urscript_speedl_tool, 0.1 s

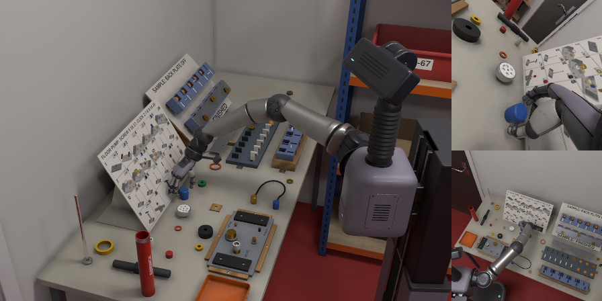R -143 1088 1485, 0 100 0, -80 0 -60, 49, tips 13 8 105, 20 70 106, 5 69 105, -8 34 56. Base. Camera 1126, 0 53 85, 100 0 0

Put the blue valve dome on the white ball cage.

speedl(in_tool([0.000, 0.001, 0.007, 0.00, 0.00, 0.00]), a=5)
rq_move(108)
set_thumb([0.000, 0.000, 0.000])
set_index([0.000, 0.000, 0.000])
set_middle([0.000, -0.011, 0.000])
set_ring([0.000, 0.000, 0.000])
set_base([0.000, 0.000, 0.00])
